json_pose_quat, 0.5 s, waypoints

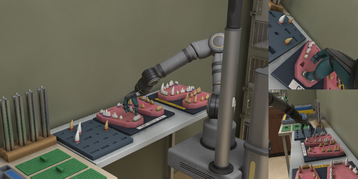R 460 106 885, 0 -1 -100, 100 2 0, 40, tips 12 13 105, 18 66 106, 4 65 106. Base. Camera -744 1271 1605, 67 -66 -34, -70 -71 0
{"arm": {"position": [0.460, 0.106, 0.885], "rotation": [0.002, 0.699, 0.715, -0.004], "gripper": 0.040, "thumb": [0.012, 0.013, 0.105], "index": [0.018, 0.066, 0.106], "middle": [0.004, 0.065, 0.106]}, "base": [0.000, 0.000, 0.000]}

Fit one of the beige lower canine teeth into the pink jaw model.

{"arm": {"position": [0.495, 0.228, 0.890], "rotation": [0.002, 0.705, 0.710, 0.001], "gripper": 0.041, "thumb": [0.012, 0.013, 0.104], "middle": [0.004, 0.066, 0.106]}}
